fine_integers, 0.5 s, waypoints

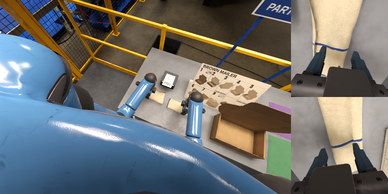R 434 -135 46, 0 0 -100, 100 0 0, 61. L 442 156 47, 0 1 -100, -100 0 0, 60. Base. Camera 83 24 868, 36 17 -92, 42 -91 0
43373,-13476,4636,22175,22238,-41,6098,44219,15626,4745,-22197,22128,83,6033,0,0,0

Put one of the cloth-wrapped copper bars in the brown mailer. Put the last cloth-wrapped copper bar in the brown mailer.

43439,-13536,4662,22174,22243,-32,6498,44266,15601,4677,-22198,22124,86,6233,2,13,-1
